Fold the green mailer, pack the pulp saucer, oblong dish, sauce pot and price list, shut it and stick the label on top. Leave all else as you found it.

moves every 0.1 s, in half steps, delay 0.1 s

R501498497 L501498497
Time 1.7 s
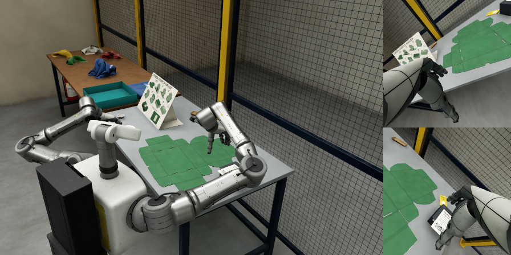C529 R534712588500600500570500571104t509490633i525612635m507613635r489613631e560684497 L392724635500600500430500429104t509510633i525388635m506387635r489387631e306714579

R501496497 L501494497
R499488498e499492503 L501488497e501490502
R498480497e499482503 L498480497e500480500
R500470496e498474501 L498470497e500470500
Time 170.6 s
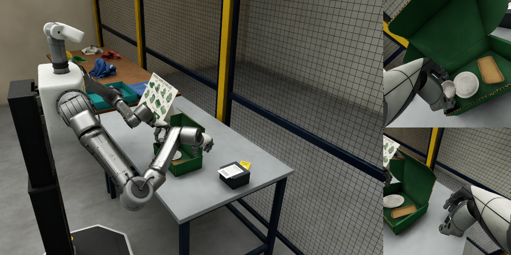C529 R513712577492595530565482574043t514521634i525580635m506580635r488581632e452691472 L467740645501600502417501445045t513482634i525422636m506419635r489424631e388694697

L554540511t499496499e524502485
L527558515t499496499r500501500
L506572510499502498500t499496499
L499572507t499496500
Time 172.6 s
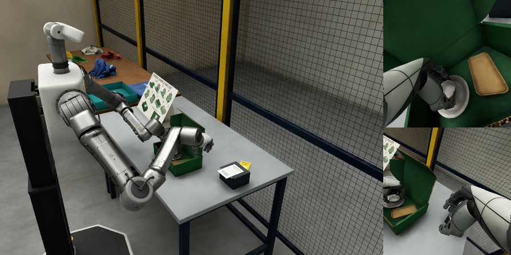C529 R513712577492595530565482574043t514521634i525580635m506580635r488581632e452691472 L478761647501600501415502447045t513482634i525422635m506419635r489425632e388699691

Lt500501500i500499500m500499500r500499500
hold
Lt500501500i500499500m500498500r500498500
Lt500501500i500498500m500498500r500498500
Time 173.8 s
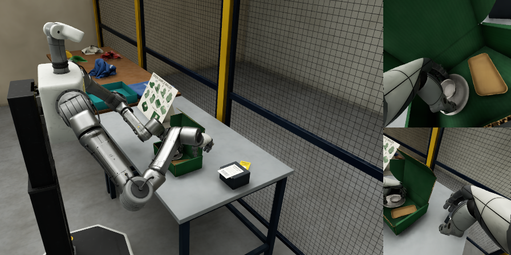C529 R513712576492595530565482574043t514521634i525580635m506580635r488581632e452691472 L478760647501600501415502447069t512492634i525408636m506404635r489403632e388699692

Lt499506499i500491499m500499500
Li500498500
Lt499505500i500503501m500498501
L496500500t499505500m500497501
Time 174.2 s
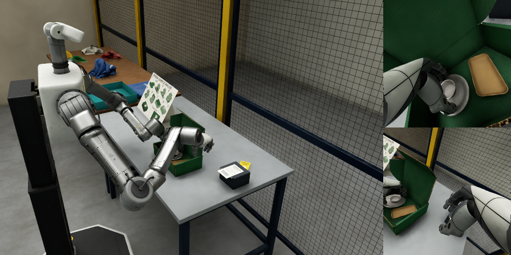C529 R513712577492595530565482574043t514521634i525580635m506580635r488581632e452691472 L478760647501600501415502447075t511493634i525400635m506405635r489403632e388699692

L496498500
Lt499505500i500501500m500496501
hold
Lt500502500i500499500m500499500
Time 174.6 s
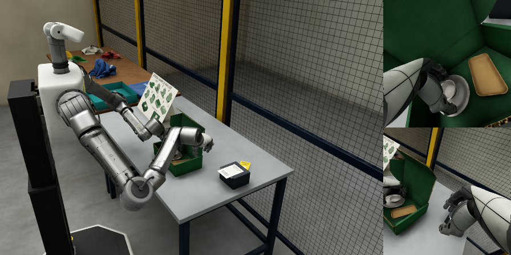C529 R513712577492595530565482574043t514521634i525580635m506580635r488581632e452691472 L478760647501600501415502447077t511496634i525403636m506403636r489403632e388699692

Lt500496500i500501500m500502499
L497480502t500495500
L497440502
L487418493t500501500i500499500m500499501e512474518
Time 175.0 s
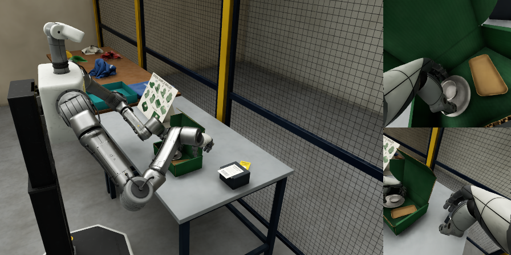C529 R513712577492595530565482574043t514521634i525580635m506580635r488581632e452691472 L478755647501600501415502447072t512492634i525404636m506405635r489403632e389697693

L471422482i500499500e509480516
L465444478m500499500e502492508
L477472488e503498501
Le503498498
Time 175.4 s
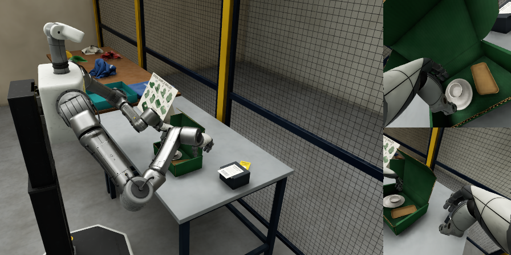C529 R513712577492595530565482574043t514521634i525580635m506580635r488581632e452691472 L472743644502600501415502447075t511494634i525403636m506403635r489403632e389695695

L498500501
L497498499
R497498502 L477484488
R497498504 L449466469
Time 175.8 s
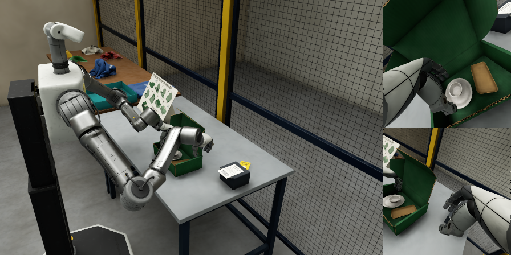C529 R513712577492595530565482574043t514521634i525580635m506580635r488581632e452691472 L471742643501600501415502447075t511494634i525403636m506403635r489403632e389695695

L433452457
R497498502 L433444457e502506495
L451456470
hold
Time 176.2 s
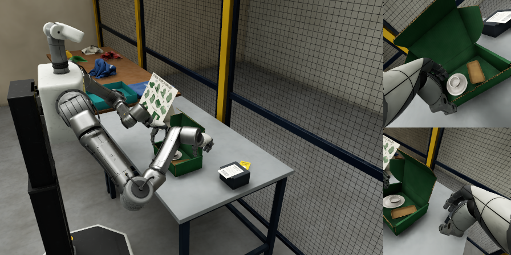C529 R513712577492595530565482574043t514521634i525580635m506580635r488581632e453691472 L459732635502600501415502447075t511494634i525403636m506403635r489403632e387697694

L495496498
hold
hold
hold
R496496500 L497498499
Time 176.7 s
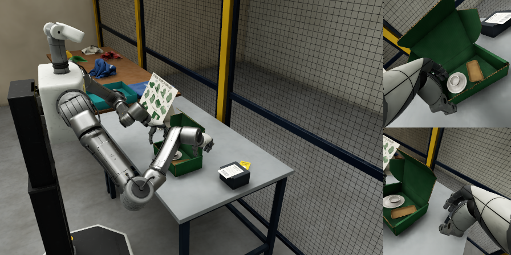C529 R513712577492595530565482574043t514521634i525580635m506580635r488581632e453691472 L458732635501600501415502447075t511494634i525403636m506403635r489403632e388697694

R495496503
L497498499
hold
hold
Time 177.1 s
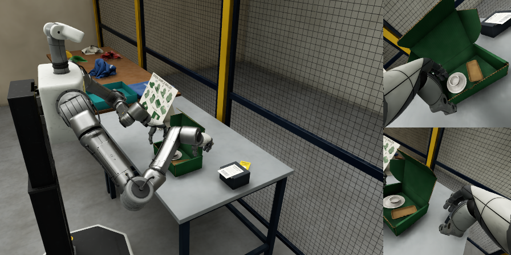C529 R512712577492595530565482574043t514521634i525580635m506580635r488581632e453691473 L458732635501600501415502447075t511494634i525403636m506403635r489403632e388697694

hold
R498492501e502494503 L498492501e503492501
R498476501e502478503 L498478501e503478501
R497460499e504462503 L498460501e503462501
R496448500e504454503 L496450500e503456501
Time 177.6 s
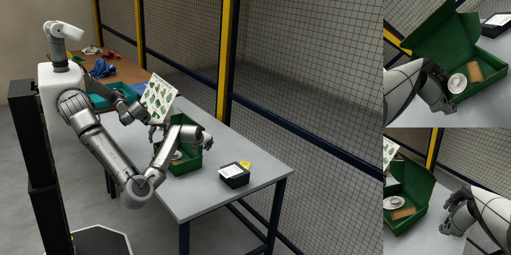C529 R513707577492595530565482574043t514521634i525580635m506580635r488581632e453687472 L458727635501600501415502447075t511494634i525403636m506403635r489403632e388693694

R496446500e506454503 L496446500e503456501
R498452501e505456504 L498452501e502458499
R498464501e500460504 L498464501e500458500
R498480501e498474505 L498482501e496470500
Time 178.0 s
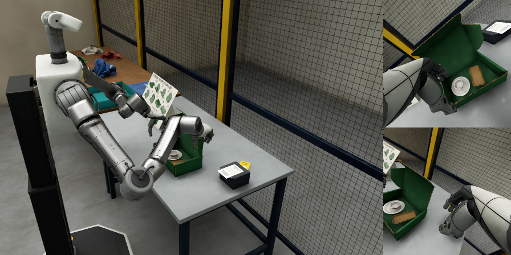C529 R513698577492595530565482574043t514521634i525580635m506580635r488581632e453678472 L458717635501600501415502447075t511494634i525403636m506403635r489403632e388684694

Le498486501
hold
hold
hold
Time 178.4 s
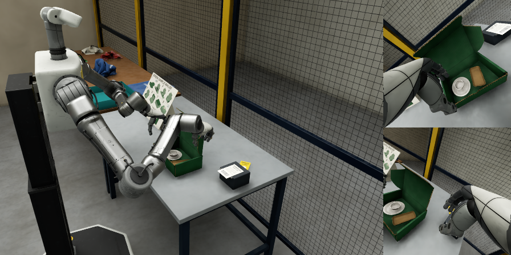C529 R513697577492595530565482574043t514521634i525580635m506580635r488581632e453677473 L458717635501600501415502447075t511494634i525403636m506403635r489403632e388682694

hold
B501497499
B505490495
B509481491
B513472486
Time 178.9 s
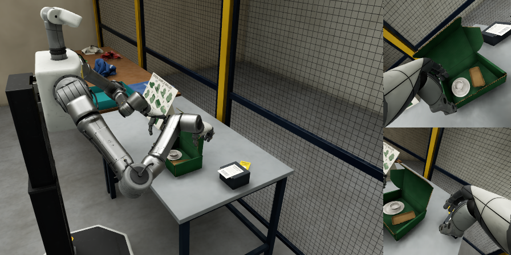C529 R514696575493595530566482573043t514521634i525580635m506580635r488581632e455677468 L460717633502600501415502448075t511494634i525403636m506403635r489403632e393682691

B517464482
B520456479
B523450476
B525445473
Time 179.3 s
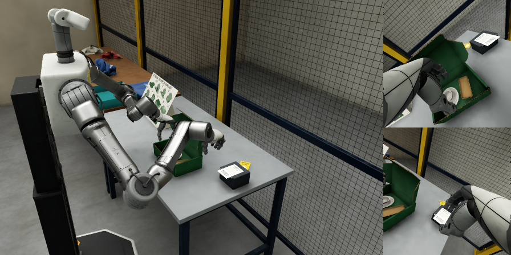C529 R528697553494595530570482569043t514521634i525580635m506580635r488581632e463677449 L477717614501600501412502452075t511494634i525403636m506403635r489403632e415682675

B527440471
B527437469
B528436469
B529436469
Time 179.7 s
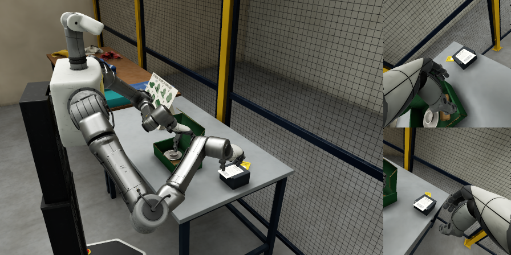C529 R546697518497595531576482563043t514521634i525580635m506580635r488581632e472677420 L501717583501600501408502460075t511494634i525403636m506403635r489403632e444682649

B528438470
B526440470
B525444472
B523450476
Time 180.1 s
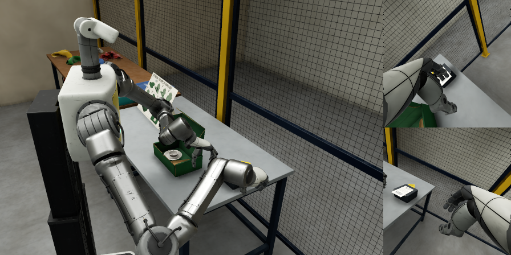C529 R561697481499595531581482556043t514521634i525580635m506580635r488581632e478677390 L522717550501600501405502468075t511494634i525403636m506403635r489403632e471682621

B520456479
B516464482
B513472486
B509481491
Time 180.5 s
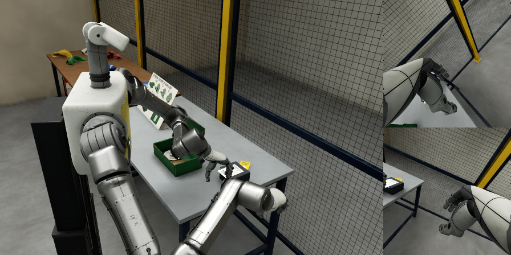C529 R570697455501595531584482551043t514521634i525580635m506580635r488581632e482677372 L535717526501600501403502474075t511494634i525403636m506403635r489403632e486682603

B505490495
hold
hold
hold
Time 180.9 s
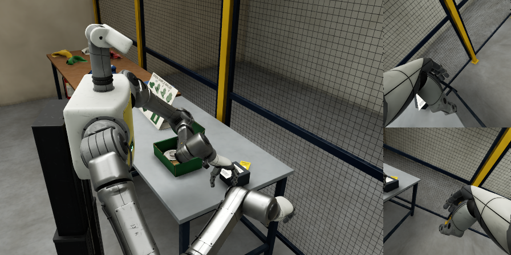C529 R571697450502595531585482550043t514521634i525580635m506580635r488581632e482677369 L537717521502600501403502475075t511494634i525403636m506403635r489403632e488682600

hold
hold
hold
hold
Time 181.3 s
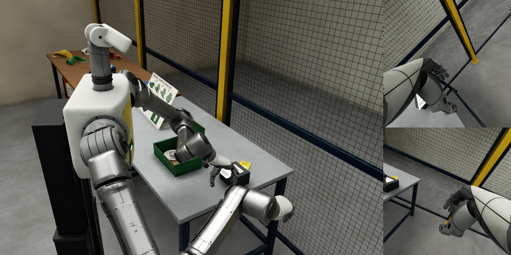C529 R571697450502595531585482550043t514521634i525580635m506580635r488581632e482677369 L537717521501600501403502475075t511494634i525403636m506403635r489403632e489682599

hold
hold
Lt500502500i500497500m500499500r500502499
Lt499507501i501492501m500495501r499520495
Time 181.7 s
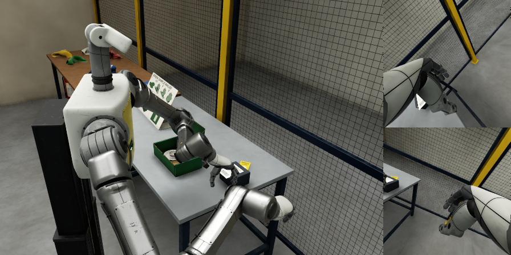C529 R571697450502595531585482550043t514521634i525580635m506580635r488581632e482677369 L537717522502600501403502475075t511494634i525403636m506403635r489403632e489682600

Lt498511500i501491500m500489500r499547474
Lt498513499i501492500m500487500r500547454
Lt499508499m500490500r503529453
Lt499505499i500498500r502508468
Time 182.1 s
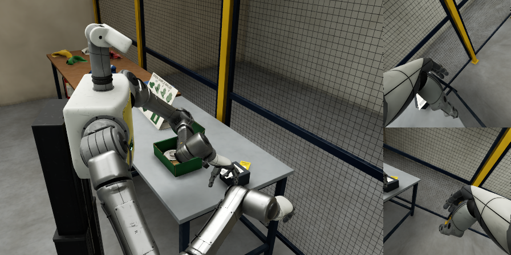C529 R571697450502595531585482550043t514521634i525580635m506580635r488581632e482677369 L537717522502600501403502475100t509507634i526391636m506391636r489454594e489682600

Li500497499m500498500
Lr500500494
L501498511500502500500t500497501i500499500m500502500
L514498547500508500500t501494501i500503500m500505500
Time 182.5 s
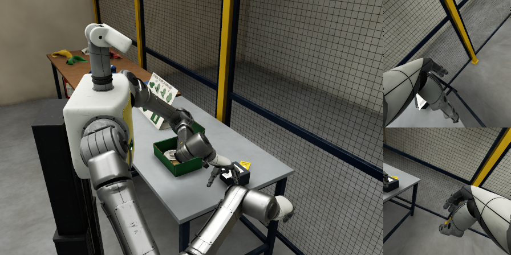C529 R571697450502595531585482550043t514521634i525580635m506580635r488581632e482677369 L537717522502600501403502476104t509510633i526390636m507388636r489457572e488682600

L528496583500514500500t501491501i500507500m500508500
L535496604500516500500t502490500i500509500m500510500e463438598
L537496608499516498500t502491500i500509500m500511500e460432593
L537496603497516499500t501491500i500509500m500510500e455432584
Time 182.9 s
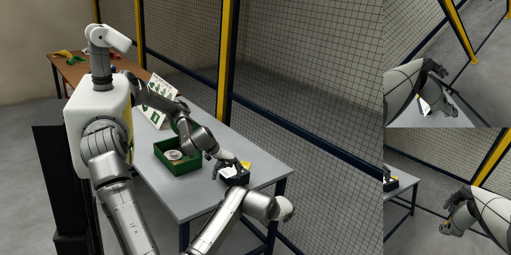C529 R571697450502595531585482550043t514521634i525580635m506580635r488581632e482677369 L544717538501600501401501485084t510499634i526399636m507398636r489457572e481670619

L536496601497516499500t500493500i500504500m500504499r500499499e454434574
L536496601499516498500t500501500i500498500e456434565
L537496603499516498500t500499500i500500499m500501500
L537494603499516498500t500496500i500502500m500503500
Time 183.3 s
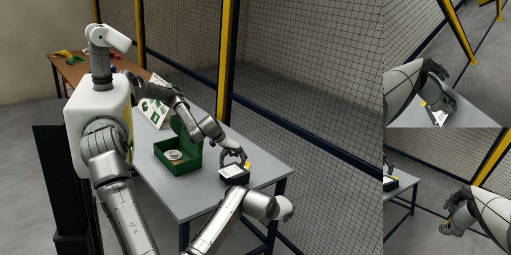C529 R571697450502595531585482550043t514521634i525580635m506580635r488581632e482677369 L552716560502600500400502497074t511493634i526403636m506404635r489456571e472656633

L537496603500516500500t501484499i499508500m500508499r500500498
L537496603500516500500t500500499i500501500m500501500r500500501
L537494603499516498500t499505500i500500499
L536494601499516498500i501498500e490444519
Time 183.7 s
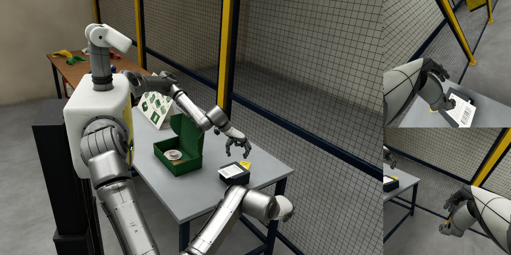C529 R571697450502595531585482550043t514521634i525580635m506580635r488581632e482677369 L560716581501600500400501510062t513486634i525407636m506409635r489456571e466644640

L536496601499516498500
L537496600500516500500
L536496601500516500500
L536494599501516497500
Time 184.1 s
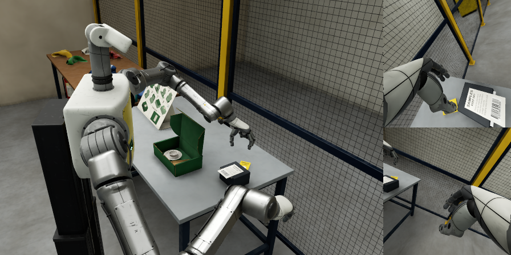C529 R571697451502595531585482550043t514521634i525580635m506580635r488581632e482677369 L569715603501600499402501522070t512492634i526406636m506407635r489456572e467633642

L534500595501516497500
L529514582502514499500
L523534563502510499500
L512560539
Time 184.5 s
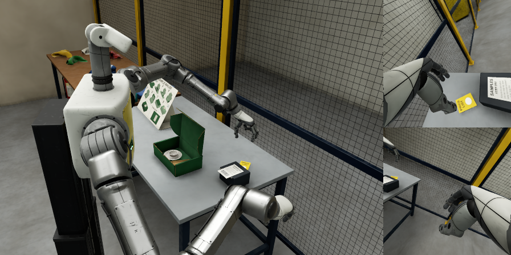C529 R571697451502595531585482550043t514521634i525580635m506580635r488581632e482677369 L576718622502600499406502533070t512492634i526406636m507407635r489456572e474629640

L504580520
L499596507
L497604499e529572466
L498608497e530578458
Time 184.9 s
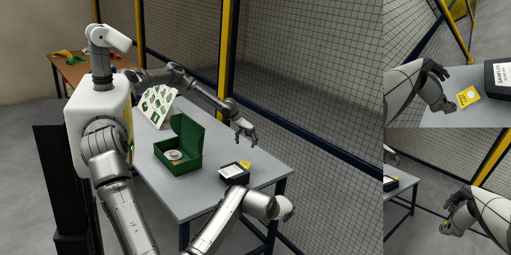C529 R571697451502595531585482550043t514521634i525580635m506580635r488581632e482677369 L578736626502600499406502534070t512492634i526406636m507407635r489456572e479642635

L498596497e527578458
L495560496e516552471
Le509520488
hold
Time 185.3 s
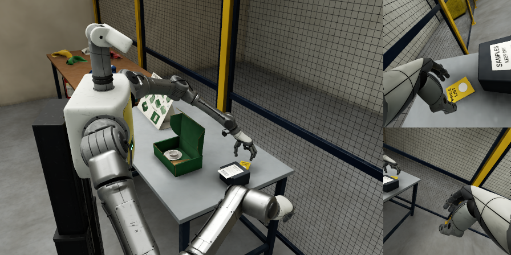C529 R571697451502595531585482550043t514521634i525580635m506580635r488581632e482677369 L578752626502600499406502534070t512492634i526406636m507407635r489456572e481652629

L496496497500502500500
hold
hold
L497498499
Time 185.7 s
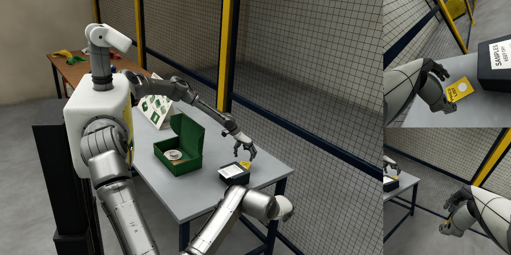C529 R571697450502595531585482550043t514521634i525580635m506580635r488581632e482677369 L578752626502600499406502535070t512492634i526406636m507407635r489456572e481652629

hold
hold
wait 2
L498496497
L500496496
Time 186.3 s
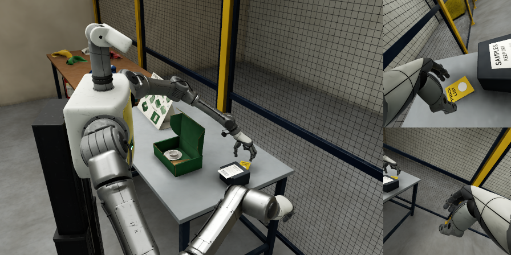C529 R571697450502595531585482550043t514521634i525580635m506580635r488581632e482677369 L578752626502600499406502535070t512492634i526406636m507407635r489456572e481652629

hold
hold
L498498497
L501506490500502500500
L505516484500504500500
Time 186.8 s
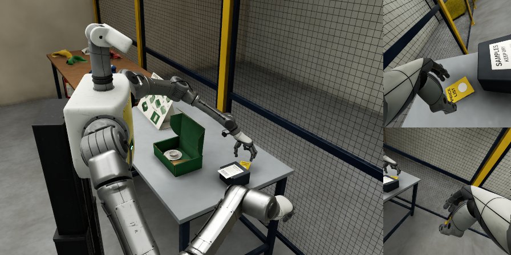C529 R571697451502595531585482550043t514521634i525580635m506580635r488581632e482677369 L578752626502600499406502535070t512492634i526406636m507407635r489456572e482653628

L504528486
L501536493
L498536497502500499500
L497532499
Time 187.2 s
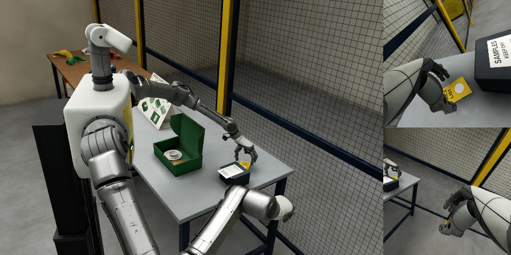C529 R571697450502595531585482550043t514521634i525580635m506580635r488581632e482677369 L579759623501600499407502536070t512492634i526406636m507407635r489456572e484660624

L497524499
L498516497
hold
L496504497t500499500
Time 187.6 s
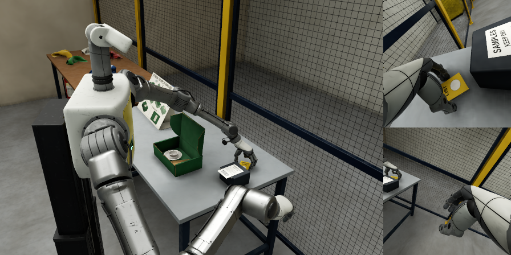C529 R571697450502595531585482550043t514521634i525580635m506580635r488581632e482677369 L579764624502600499407502536070t511493634i526406636m507407635r489456572e485663620

hold
Lt500498500i500501500m500502500
Lt501495500i500505500m500505500
Lt501491500i500508500m500508500
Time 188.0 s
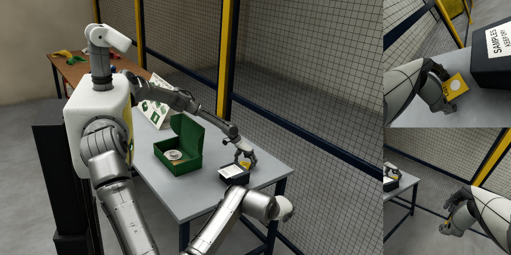C529 R571697450502595531585482550043t514521634i525580635m506580635r488581632e482677369 L579764624501600500407501536070t511493634i526407636m506408635r489456572e486663620

Lt502488500i500510500m500510500
Lt502488500i500506500m500506500
Lt502488500i499505500m500505500
Lt500499500i499501500m500501500
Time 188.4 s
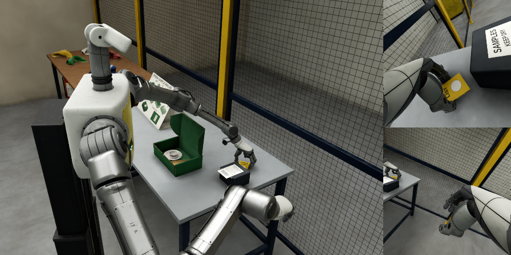C529 R571697450502595531585482550043t514521634i525580635m506580635r488581632e482677369 L579764624501600500407501536056t512488634i526416636m506417635r489456572e485663620

Lt500496500i499502500m500502500r500500498
Lt500496500r500500497
L496502497t500495500i500502500r500500497
L497492499r500500497
L497474499
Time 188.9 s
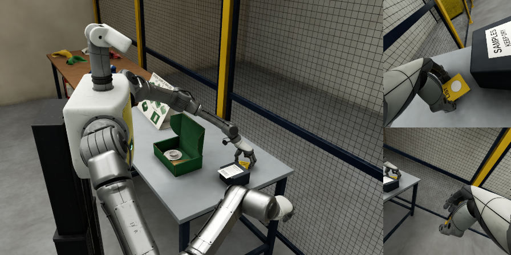C529 R571697450502595531585482550043t514521634i525580635m506580635r488581632e482677369 L579763624501600500407501537055t512489634i526417636m506418636r489456568e485663621

L497436499e492444539
L496400497e490414551
L494384497e484408550
L494382497e482416542
